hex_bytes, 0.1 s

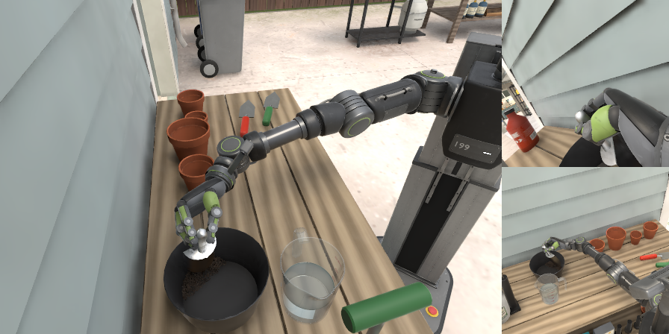R -98 479 367, 24 32 -92, -94 -14 -30, 13, tips 17 34 113, 25 64 113, 7 62 114, -11 60 111, -28 61 99. Camera 1558, -1 65 76, 100 2 0

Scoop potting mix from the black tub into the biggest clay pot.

800800800800800800FF1800800800800800800800800800800800800800800800
